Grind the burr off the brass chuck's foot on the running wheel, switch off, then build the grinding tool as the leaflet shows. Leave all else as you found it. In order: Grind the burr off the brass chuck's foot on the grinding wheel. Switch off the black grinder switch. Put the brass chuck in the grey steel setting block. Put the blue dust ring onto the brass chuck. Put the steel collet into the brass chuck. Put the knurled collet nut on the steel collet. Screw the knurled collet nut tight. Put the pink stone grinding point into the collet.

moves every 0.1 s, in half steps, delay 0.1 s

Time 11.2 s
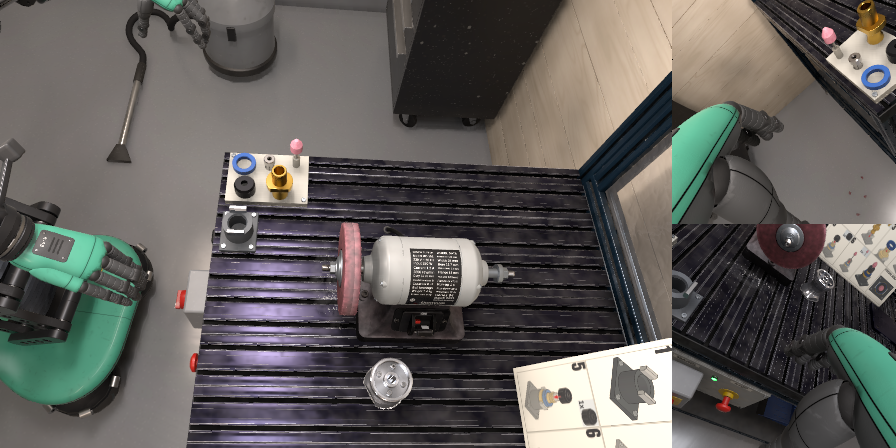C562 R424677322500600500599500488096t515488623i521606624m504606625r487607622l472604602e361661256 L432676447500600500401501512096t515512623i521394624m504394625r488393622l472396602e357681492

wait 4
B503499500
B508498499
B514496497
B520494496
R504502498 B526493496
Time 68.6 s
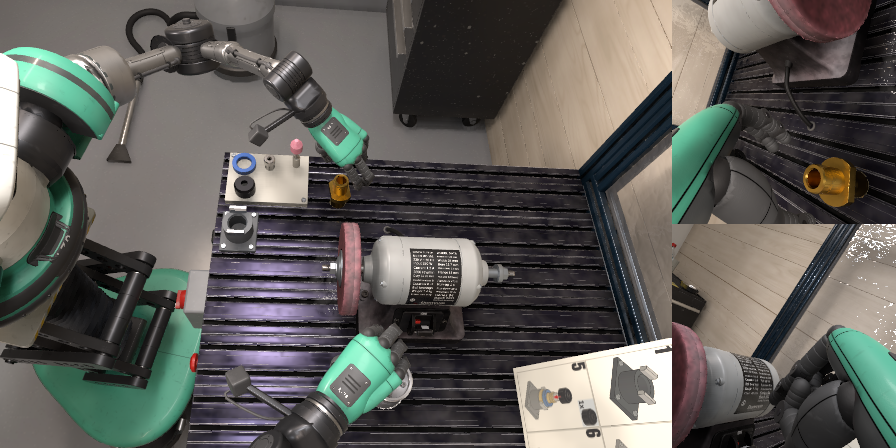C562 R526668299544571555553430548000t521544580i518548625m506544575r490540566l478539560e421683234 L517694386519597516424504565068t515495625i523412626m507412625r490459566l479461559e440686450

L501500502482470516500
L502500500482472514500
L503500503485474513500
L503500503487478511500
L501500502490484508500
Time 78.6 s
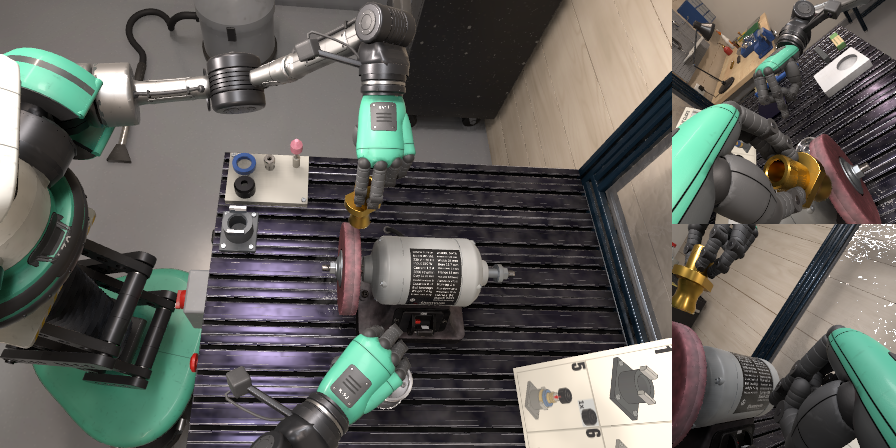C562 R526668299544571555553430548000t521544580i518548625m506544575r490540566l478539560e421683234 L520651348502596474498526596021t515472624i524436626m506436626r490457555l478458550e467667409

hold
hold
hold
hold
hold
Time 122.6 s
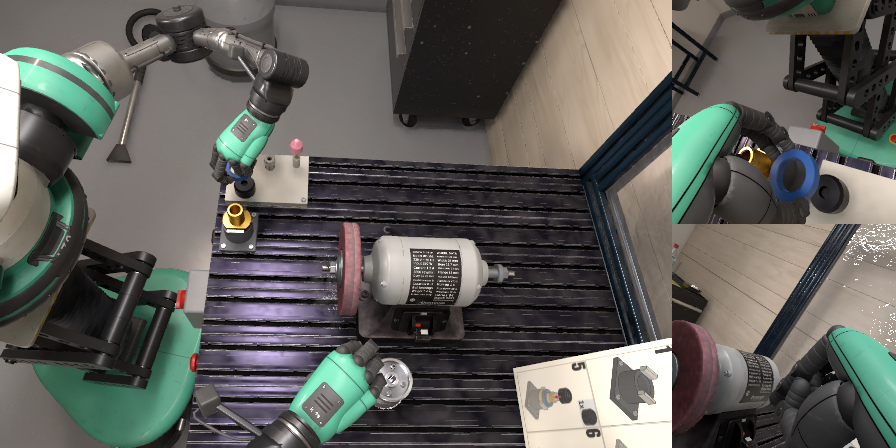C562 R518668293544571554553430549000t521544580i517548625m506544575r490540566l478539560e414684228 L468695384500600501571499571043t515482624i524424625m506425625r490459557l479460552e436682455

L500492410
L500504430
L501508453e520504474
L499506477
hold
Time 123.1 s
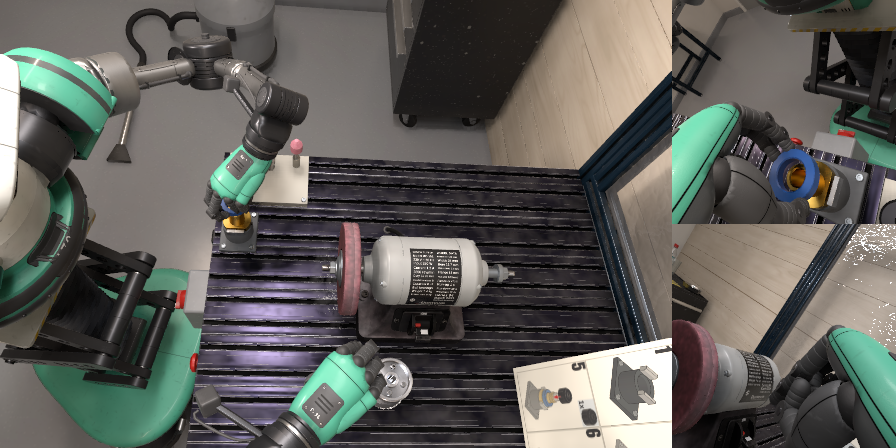C562 R518668293544571555553430549000t521544580i517548625m506544575r490540566l478539560e414684228 L468694366500600501571499571043t515482624i524424625m506425625r490458556l478459551e449687441

hold
hold
hold
hold
hold
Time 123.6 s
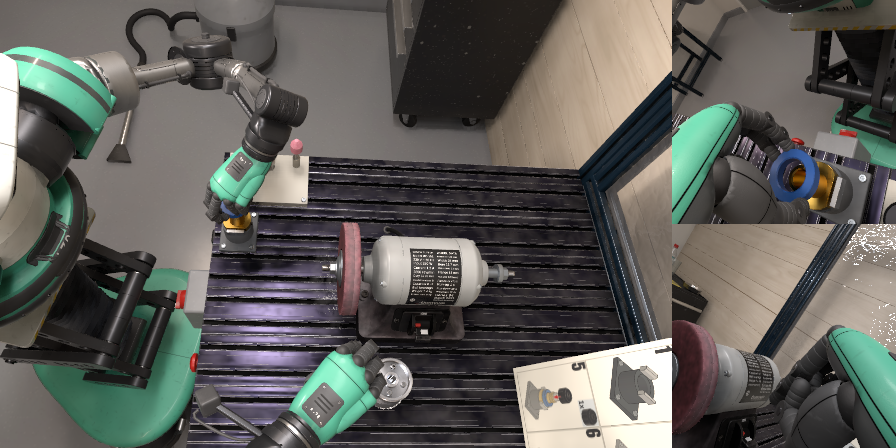C562 R518668293544571555553430549000t521544580i517548625m506544575r490540566l478539560e413684228 L468694365500600501571500571043t515482624i524424625m506425625r490458556l478459551e449686441

hold
hold
hold
L500502498
L503504497501500502500
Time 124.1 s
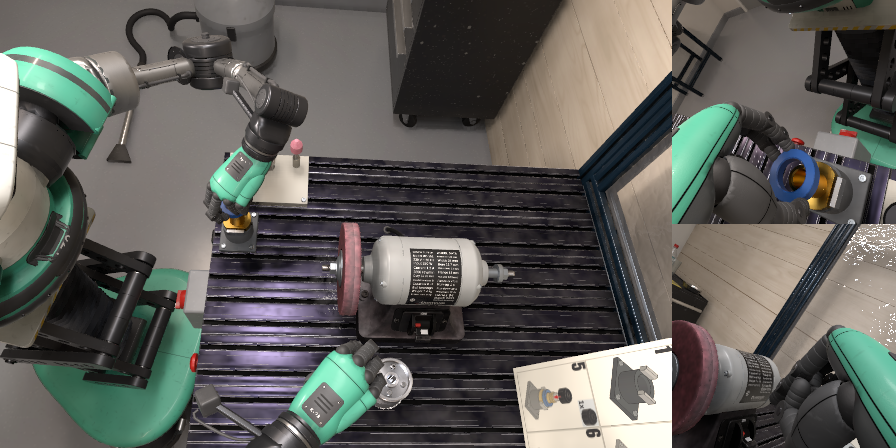C562 R518668293544571555553430549000t521544580i517548625m506544575r490540566l478539560e413684228 L468694365500600501571500571043t515482624i524424625m506425625r490458556l478459551e449686441

L503506497
L500508498
L500510500
L498510501
L498510501
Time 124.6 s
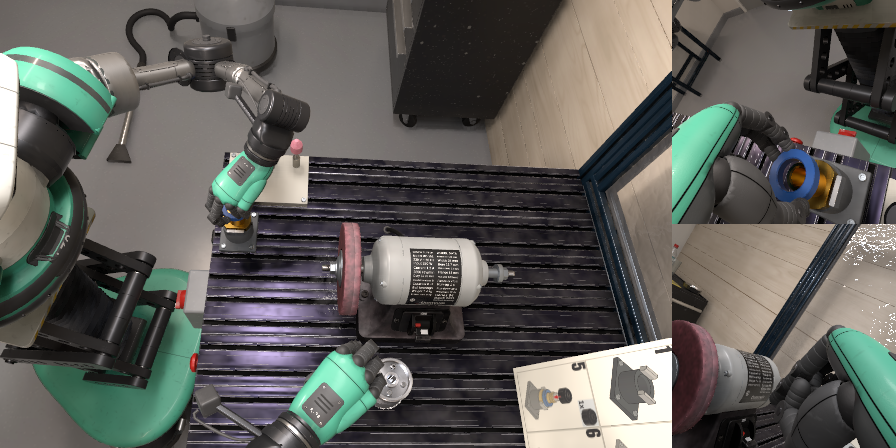C562 R518668293544571555553430549000t521544580i517548625m506544575r490540566l478539560e413684228 L468697365499600501571500571043t515482624i524424625m506425625r490458556l478459551e449687440

L500510500
L500512500i498509498m500508498r499499500l500499499
L500512500
L498512500
L500512500
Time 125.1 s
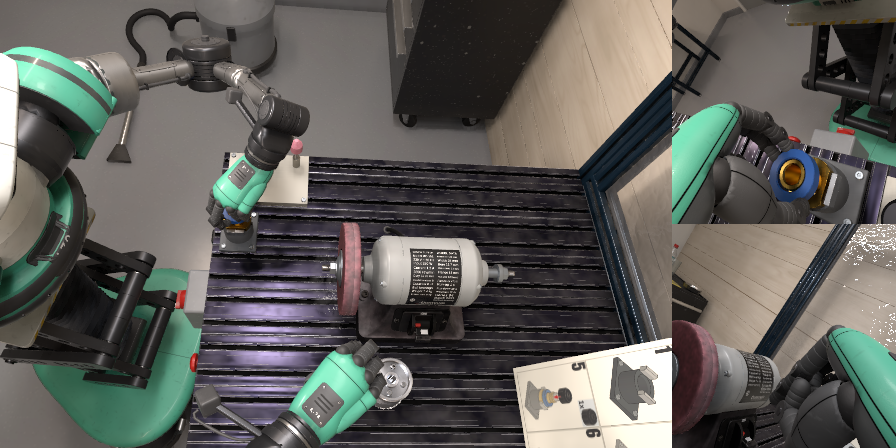C562 R518668293544571555553430549000t521544580i517548625m506544575r490540566l478539560e413684228 L468700365499600501571500571043t515482624i523424625m506425625r490457556l478458551e448688441

L500512500
L500510500
L498510500
L498512500
L500512500
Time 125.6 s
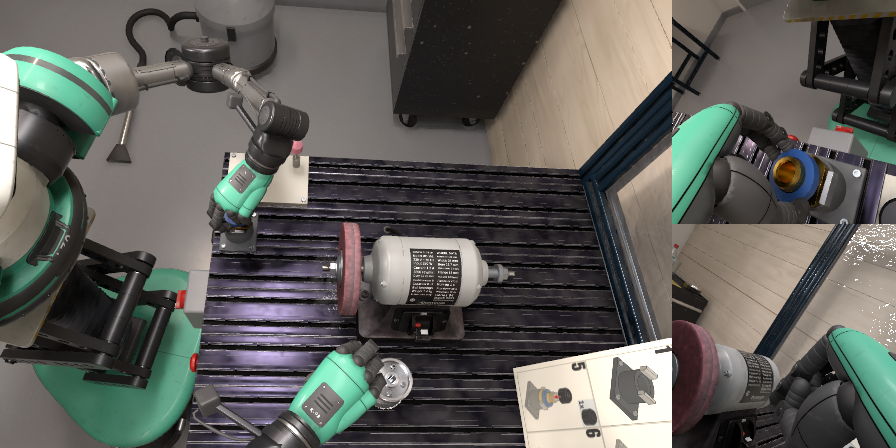C562 R518668293544571555553430549000t521544580i517548625m506544575r490540566l478539560e413684228 L468703365499600501571500571043t515482624i523424625m506425625r490457556l478458551e447689441

L500512500
L500512502
L500512502
L500510500
L500510500
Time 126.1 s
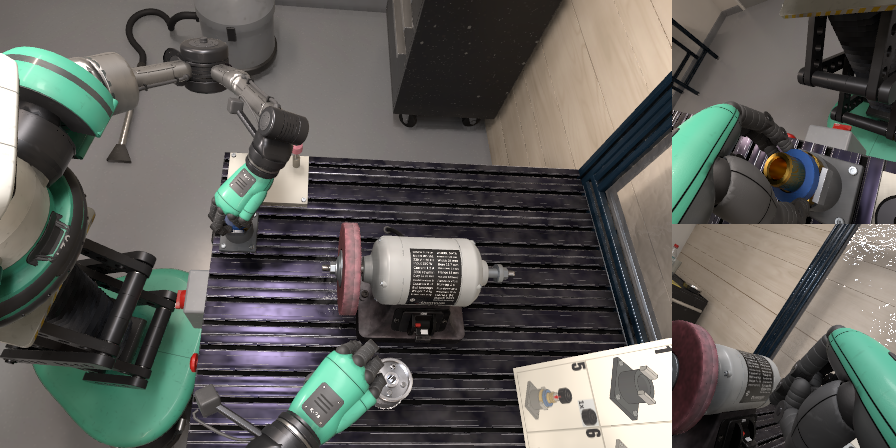C562 R518668293544571555553430549000t521544580i517548625m506544575r490540566l478539560e413684228 L468706365499600501571500571043t515482624i523424625m506425625r490457556l478458551e446690442

L498508500
L500498500
hold
hold
hold
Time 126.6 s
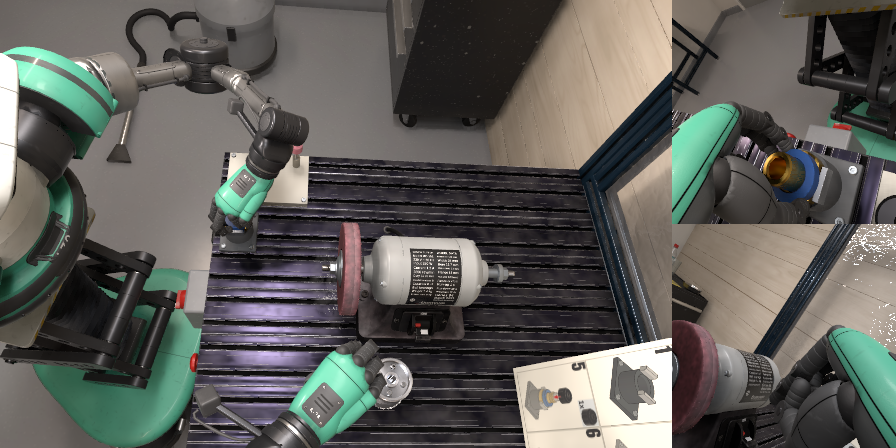C562 R518668293544571555553430549000t521544580i517548625m506544575r490540566l478539560e413684228 L468706365499600501571500571043t515482624i523424625m506425625r490457556l478458551e446690442

hold
hold
hold
hold
hold
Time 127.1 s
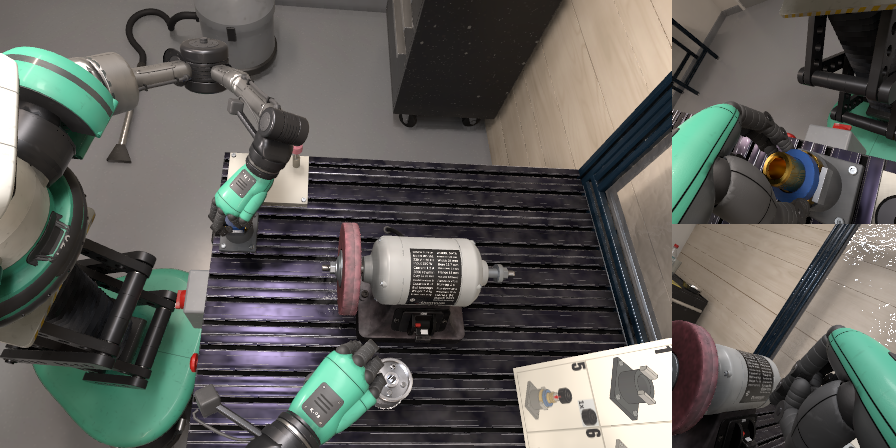C562 R518668293544571555553430549000t521544580i517548625m506544575r490540566l478539560e413684228 L468706365499600501571500571043t515483624i523424625m506425625r490457556l478458551e446690442

hold
hold
hold
hold
hold
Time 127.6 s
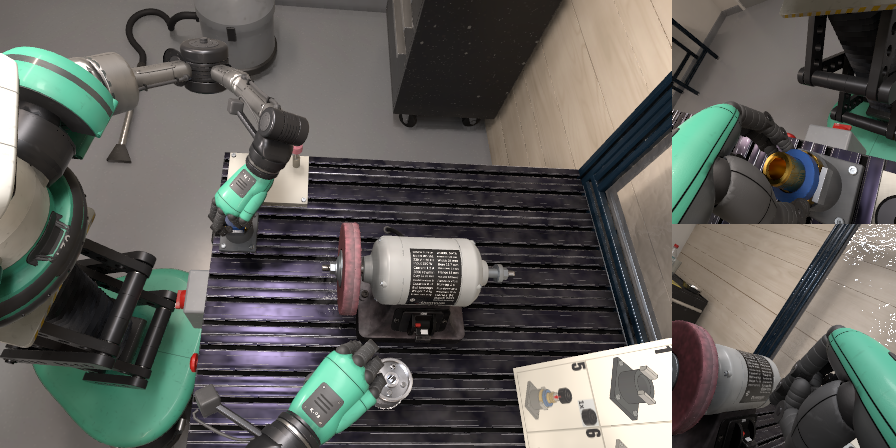C562 R518668293544571555553430549000t521544580i517548625m506544575r490540566l478539560e413684228 L468706365499600501571500571043t515483624i523424625m506425625r490457556l478458551e446690442

hold
Lt500482497m501508499
hold
hold
hold
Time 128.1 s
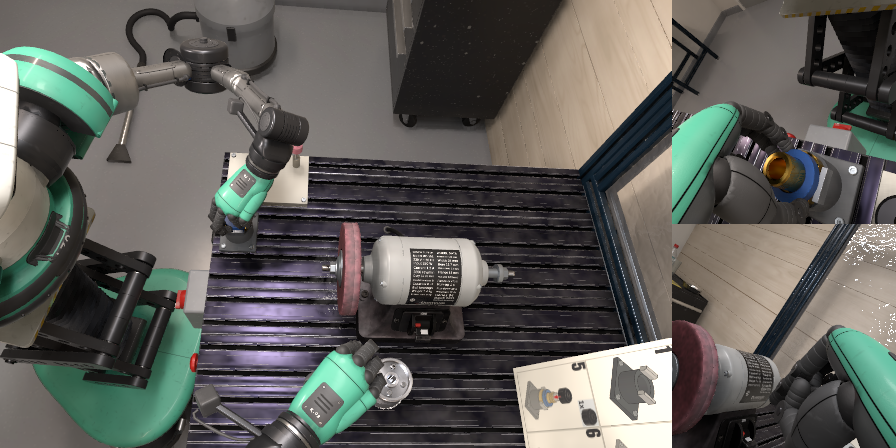C562 R518668293544571555553430549000t521544580i517548625m506544575r490540566l478539560e413684228 L468706365499600501571500571043t514482624i523424625m507425626r490457556l478458551e446690442

hold
hold
hold
hold
hold
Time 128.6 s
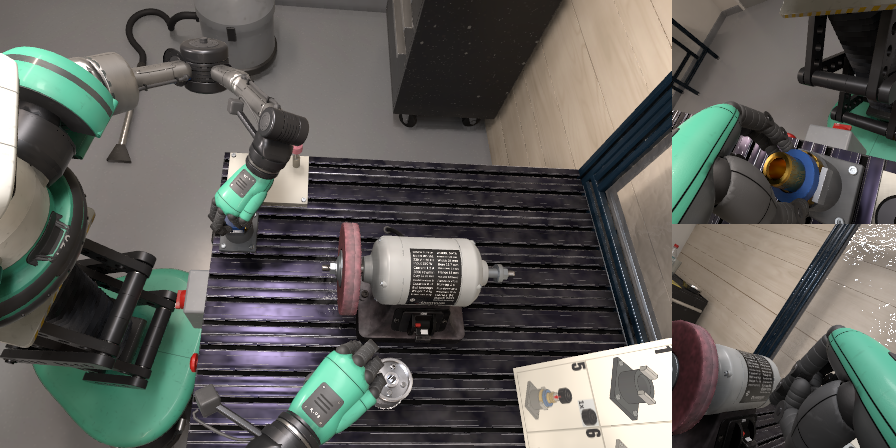C562 R518668293544571555553430549000t521544580i517548625m506544575r490540566l478539560e413684228 L468706365499600501571500571043t514482624i523424625m507425626r490457556l478458551e446690442

hold
hold
hold
hold
hold
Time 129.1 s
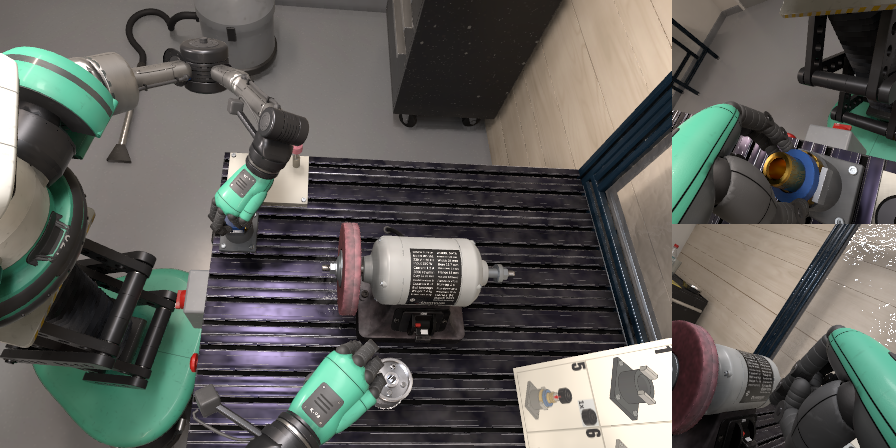C562 R518668293544571555553430549000t521544580i517548625m506544575r490540566l478539560e413684228 L468706365499600501571500571043t514482624i523424625m507425626r490457556l478458551e446690442

Lt501491499i500504500m500504499
Lt501500500i500501500m500501500
Lt500501500i500499500m500499500
Lt500502500i500498500m500498500
Lt500502500i500498500m500497500
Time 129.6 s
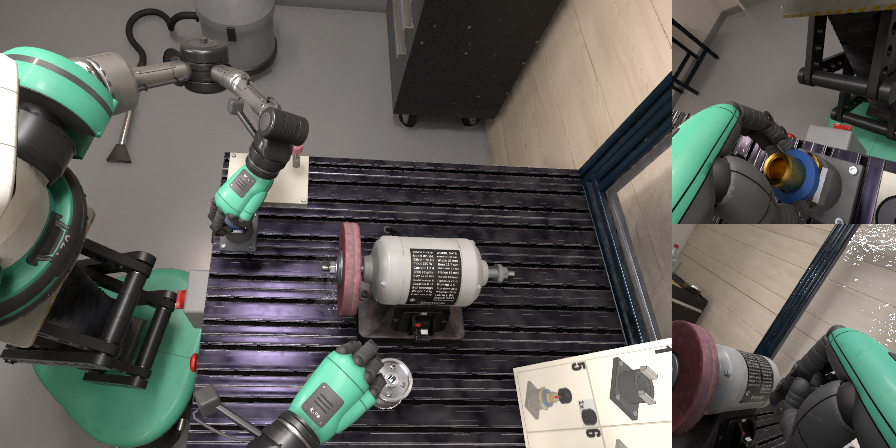C562 R518668293544571555553430549000t521544580i517548625m506544575r490540566l478539560e413684228 L468706365499600501571500571046t515484624i523423625m507424626r490457556l478458551e446690442

Lt500502500i500497500m500497500
Lt500506500i500494500m500492500r500501502l501502503
Lt500505500i500495500m499491499r500502506l500501503
Lr500501505l501503504
Lm499499500r500501503l501501505
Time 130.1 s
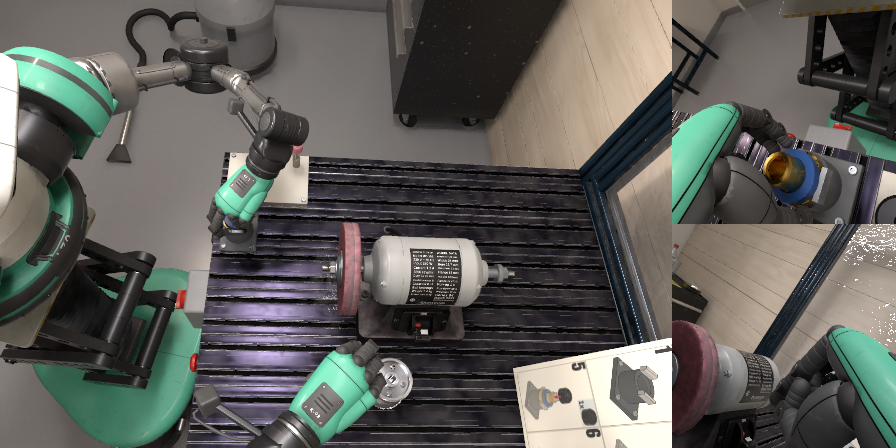C562 R518668293544571555553430549000t521544580i517548625m506544575r490540566l478539560e413684228 L468706365499600501571500571059t514490624i524417625m507415625r490459560l478459553e446690442

Lm500502500r500500502l500500503
Lr500500502l500500503
L500486500
L500460500r500500502
L504440511r500500502l501500501
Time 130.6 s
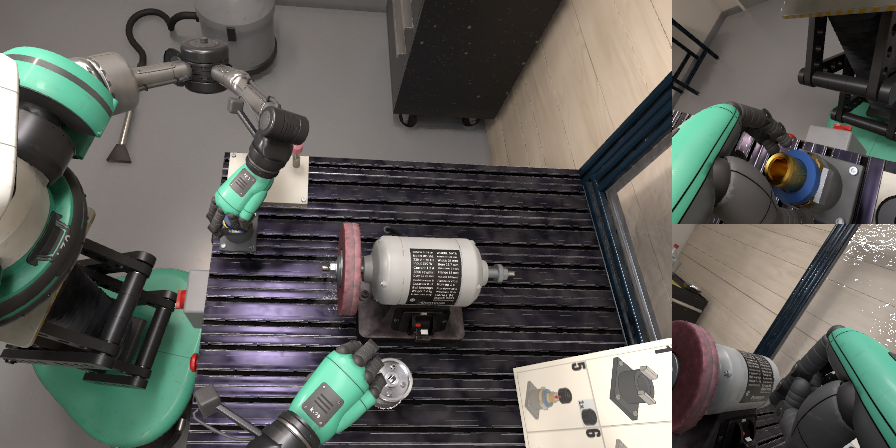C562 R518668293544571555553430549000t521544580i517548625m506544575r490540566l478539560e413684228 L468704365499600501571500571060t514491624i524416625m506416625r490459563l478461558e446690442

L511432531500498500500l501500501
L519450560500496500500r500500502e484456535
L527482586500492500500r500501501l500500501e460456557
L532508602498492500500
L535518607498492500500
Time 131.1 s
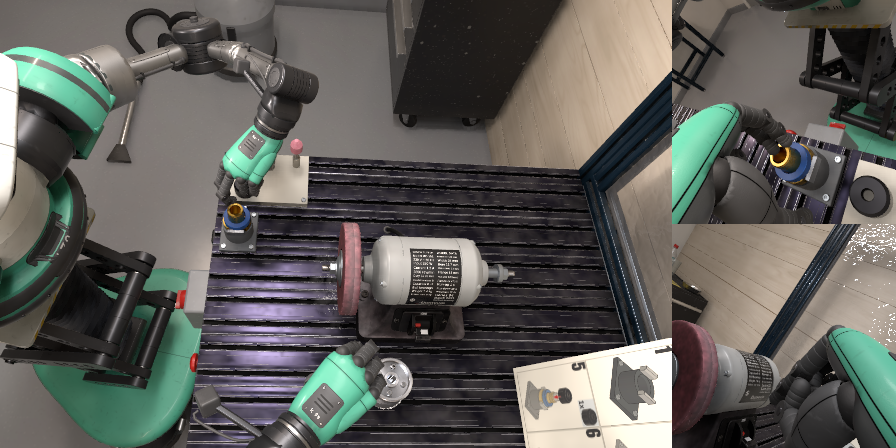C562 R518668293544571555553430549000t521544580i517548625m506544575r490540566l478539560e413684228 L472694378499600501568500573060t514491624i524416625m506416625r490459566l479461559e445682447

L534524602500494498500
L530536593500494498500
L522542575
L515540553
L510528529
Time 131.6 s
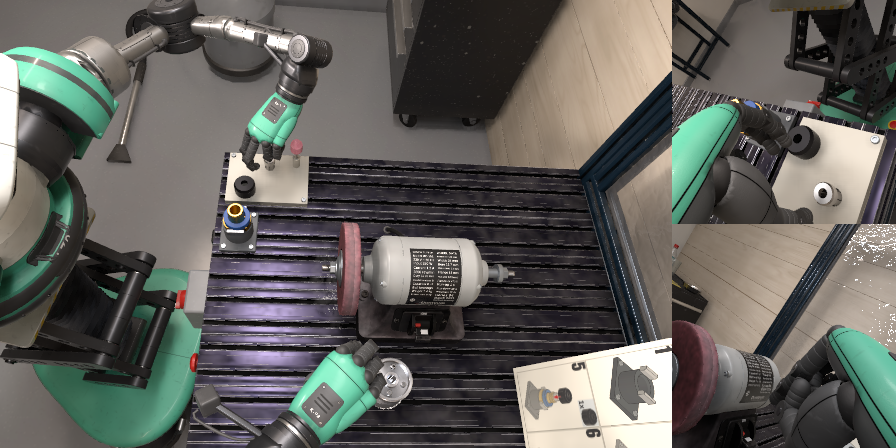C562 R518668293544571555553430549000t521544580i517548625m506544575r490540566l478539560e414684228 L480702401500600499564501577060t514491624i524416625m506416625r490460566l478461559e432679458

L504514511502500500500
hold
hold
L500498500
hold
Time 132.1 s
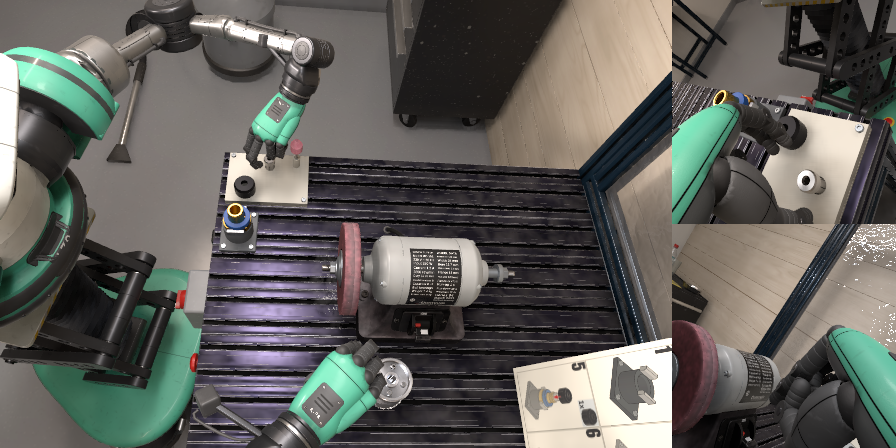C562 R518668293544571555553430549000t521544580i517548625m506544575r490540566l478539560e414684228 L481704403500600500564500577060t514491624i524416625m506416625r490460566l478461559e431678459

hold
hold
L500502500i500501500
L500518500t501494500i500506500m500506500
L500534502t501488500i500511500m500512500
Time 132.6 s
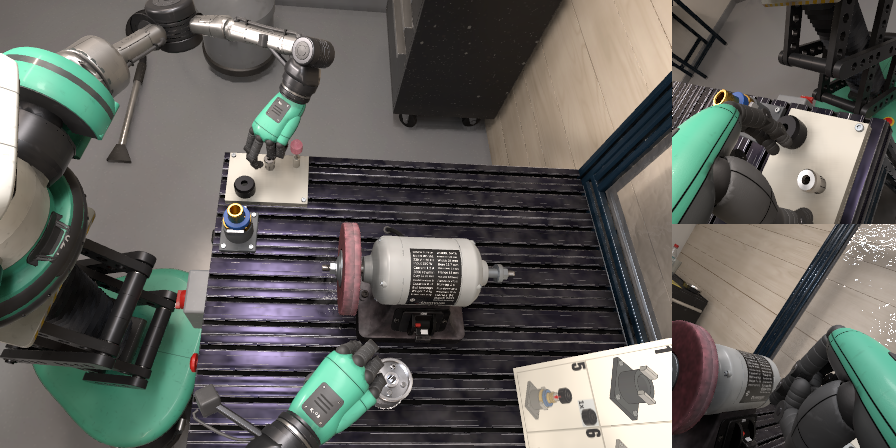C562 R518668293544571555553430549000t521544580i517548625m506544575r490540566l478539560e414684228 L481705403500600500564500576059t515491624i524417625m506416625r490460566l478461559e431678458

L498540501t501496500i500502500m500501500
L498536501t500491499i500504500m500503499r500500498l501500498
L500522500t500499500i500503500m500503500r500500501l501500500
Lt500497500m500505500r500500501
Lt500498500i500503500m500504501
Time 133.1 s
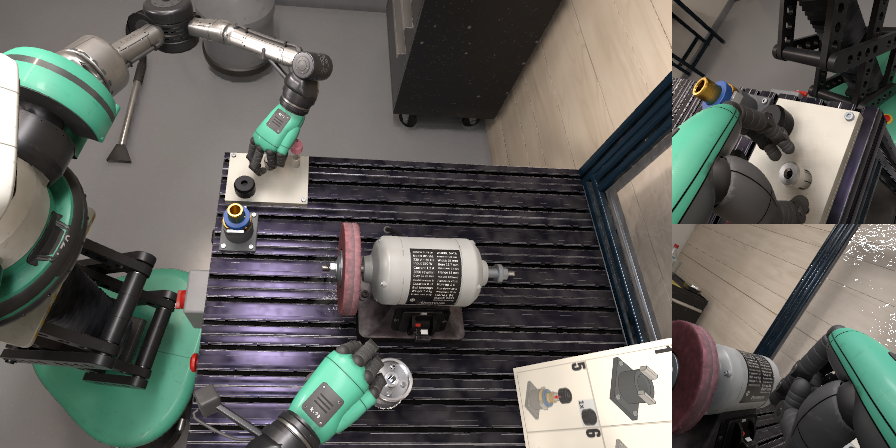C562 R518668293544571555553430549000t521544580i517548625m506544575r490540566l478539560e414684228 L481713403500600500564500577040t515480624i524426625m506424625r490460565l479461559e429679459

Lt500496500i500502500m500501500
Lt500489498i500505499m500504499r500500497l500500498
Lt500499500i500501500m500501500r500500499l500501500
Lt500495499i500503499m500504499r500500498l500500499
Lt500502501i500501501m500501501r500500502l500500501
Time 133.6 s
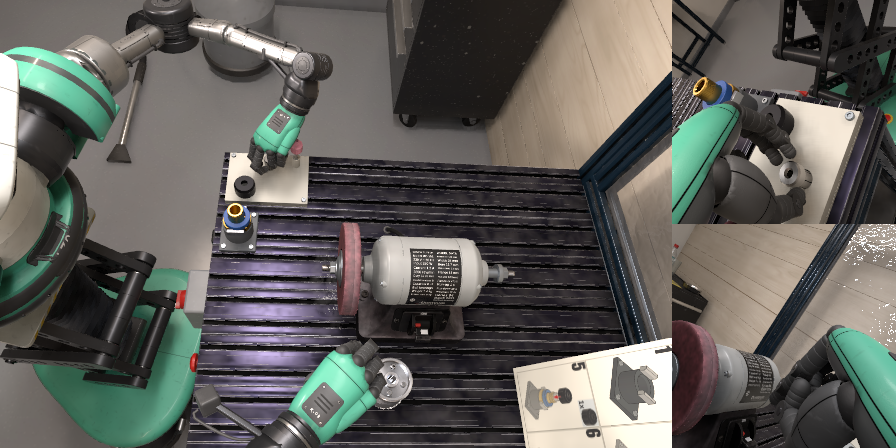C562 R518668293544571555553430549000t521544580i517548625m506544575r490540566l478539560e414684228 L481713403500600500564500577030t515474624i524430625m506428625r490460565l479461559e429679459

Lt500495501i500507501m500507501
Lt500492501i500510501m500511501
Lt500495499i500502499m500503499r500499500
Lt501488497i499506498m500506498r500500497l500500498
L500494500t501485495i499506497m500505497l501500497
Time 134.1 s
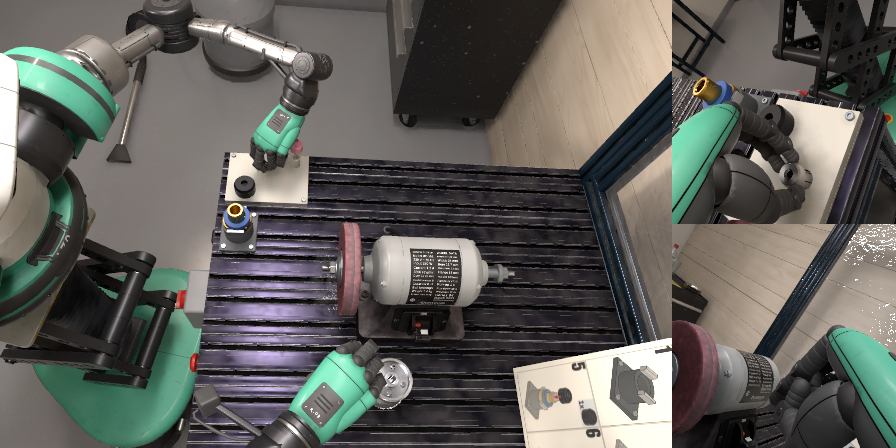C562 R518668293544571555553430549000t521544580i517548625m506544575r490540566l478539560e414684228 L481713403500600500564500577019t515470624i524436626m506436625r490460566l479461559e429679459

L500470500i499508498r500500497
L499442498i499508498m499506498r500500497l501499497
L495416485r500500497e518488492
L489408467t501486496m500507498r500500497l500500498
L479418438i499509497m500507497r500500497l500500498
